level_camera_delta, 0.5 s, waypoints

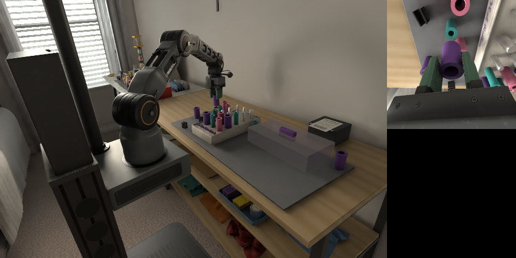R 91 375 1187, 0 100 0, 68 0 -74, 35. Base. Camera 510, -4 43 90, 100 8 0

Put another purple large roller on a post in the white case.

R565478412499500500494 B500500500
